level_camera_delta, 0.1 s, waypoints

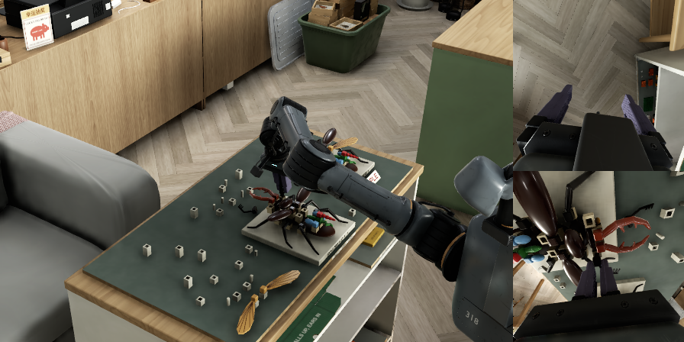R 101 1155 1744, 17 96 21, -84 3 55, 13. L 196 1404 930, 0 100 0, -55 0 84, 94. Base. Camera 2110, 1 54 84, 100 -2 0

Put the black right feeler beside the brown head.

R500505499500499500487 L501500500 B501500500
